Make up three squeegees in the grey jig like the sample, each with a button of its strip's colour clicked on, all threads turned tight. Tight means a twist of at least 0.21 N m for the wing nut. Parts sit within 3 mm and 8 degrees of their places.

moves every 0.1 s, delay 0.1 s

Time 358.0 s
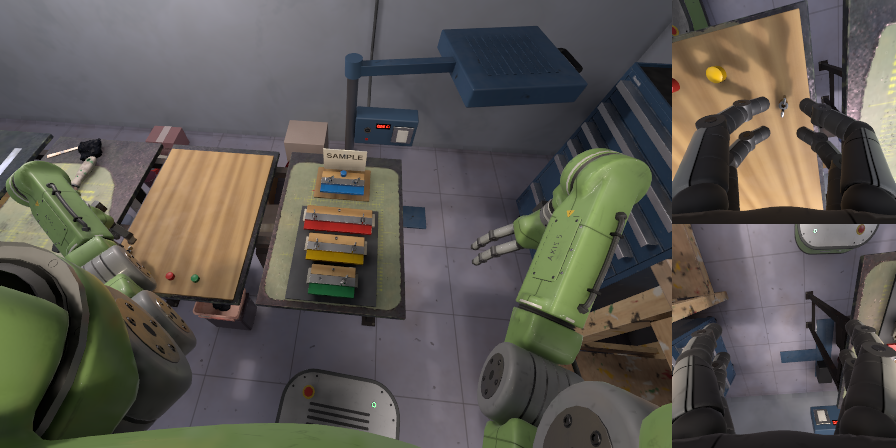C558 R597642319500600500401500517126t518426647i518574647m482574647r482426647e564605255 L356677347500600500406500533031t518523646i518477647m482477646r482523647e413613294

L501506499500505500500t500496500i500505500m500505500r500494500
L502509499500508500500i500505500
L501510500500508500500t500496500i500505500m500505500r500494500
L501511500500505500500t500496500i500505500m500505500r500494500
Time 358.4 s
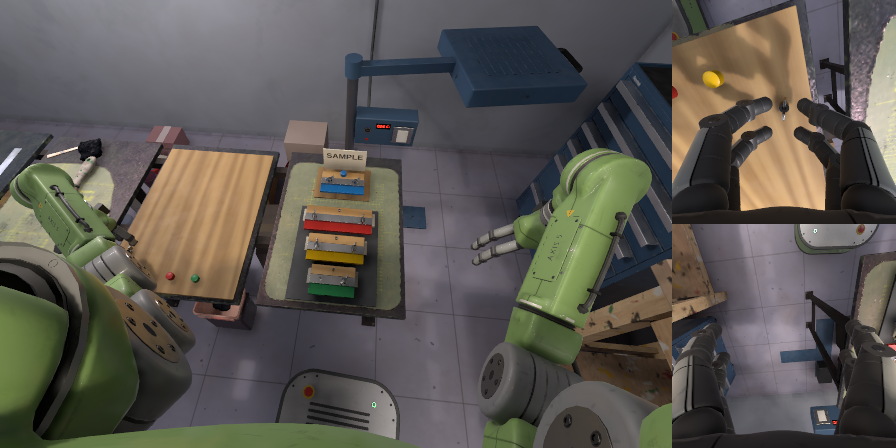C558 R597642319500600500401500517126t518426647i518574647m482574647r482426647e564605255 L357680347500600500408500539024t518520646i518480647m482480646r482519647e413614294

L501512499t500496500i500505500m500505500r500494500
L501512498t500496500i500505500m500505500r500494500
L501510499t500496500i500506500m500505500r500494500
Lt500496500i500506499m500505500r500494499
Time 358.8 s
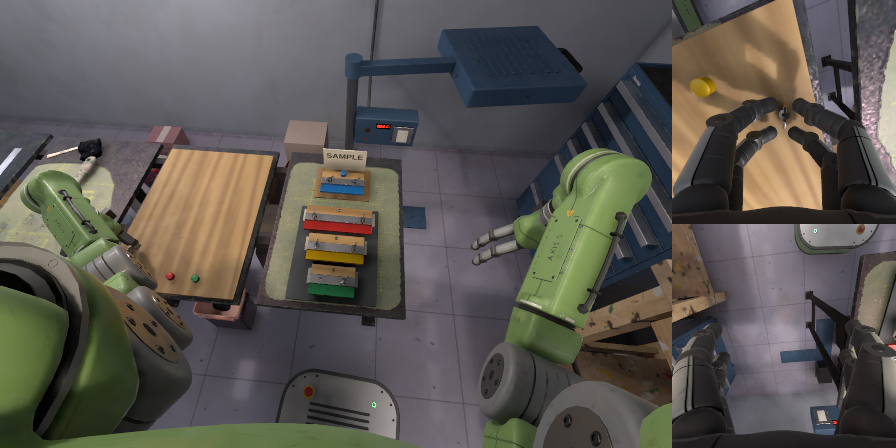C558 R597642319500600500401500517126t518426647i518574647m482574647r482426647e564605255 L357685347501600500410501543013t518515646i518486647m482486646r482512647e413615295

L501501499t500496500i500506499m500505500r500494499
Lt500496500i500505500m500505500r500495500
Lt500496500i500504500m500505500r500497500
Lt501500500i500501500m500501500r500499500
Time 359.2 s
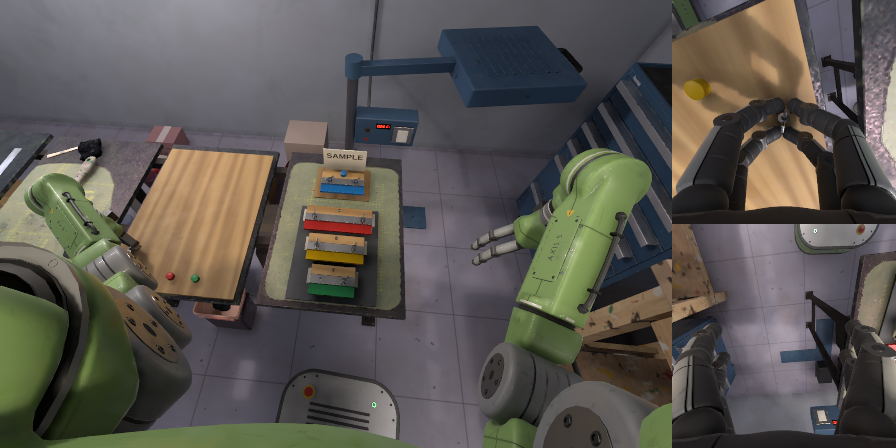C558 R597642319500600500401500517126t518426647i518574647m482574647r482426647e564605255 L357687347500600500410500543002t518510646i518493646m482491647r482506647e413615295

L501497499t500497498i500505497m500506497r500494497
L501488499t500493496i500510494m500510494r500489494
L502476500500499501500i500510495m500511495r500489494
L508466502500495501500t500493497i500510496
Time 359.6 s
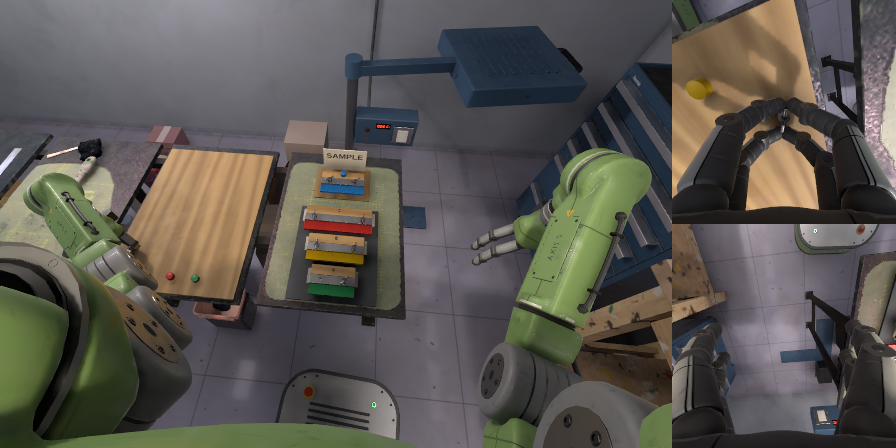C558 R597642319500600500401500517126t518426647i518574647m482574647r482426647e564605255 L357685347500600500410500543000t519510646i518494646m482493646r482504646e413615295

L518463503500489500500i500509496
L531471507500477499500m500511495
L544483511500467499500e523505499
L553492511500462499500e528510497
